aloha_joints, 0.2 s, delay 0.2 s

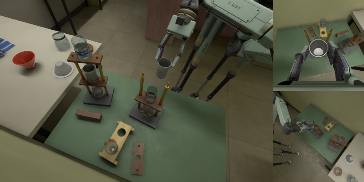R joints -6 121 65 116 94 105 -98, 540 -364 1112, 66 -16 -74, -23 -97 0, 53. Torso joints 619. Base. Camera 948 -372 1476, -53 -14 -84, -30 95 4
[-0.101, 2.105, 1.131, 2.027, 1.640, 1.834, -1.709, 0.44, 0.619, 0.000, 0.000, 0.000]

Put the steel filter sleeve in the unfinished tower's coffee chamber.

[-0.106, 2.064, 1.196, 1.937, 1.726, 1.779, -1.607, 0.39, 0.619, 0.000, 0.000, 0.000]
